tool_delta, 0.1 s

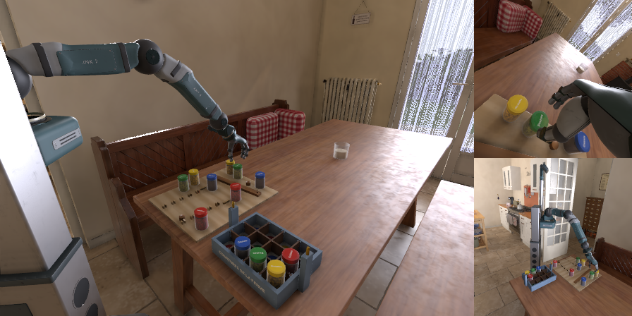R -8 440 1054, -6 100 8, 81 0 58, 51, tips 15 14 125, 24 80 125, 7 80 125. Base. Camera 1303, -1 39 92, 100 2 0

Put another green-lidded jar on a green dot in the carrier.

R500501506500500500499t500500500i500500500m500500500 B500500500
